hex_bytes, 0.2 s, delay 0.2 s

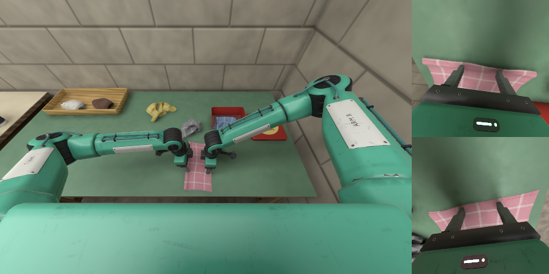R 13 646 291, -9 100 1, -4 0 -100, 76. L -87 642 299, 19 98 -1, 6 0 100, 76. Base. Head 0 54. Camera 662, 0 81 58, 100 0 0

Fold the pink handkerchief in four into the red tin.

7FF8028108008008004F98007FE82A8008008004E7800800800800800
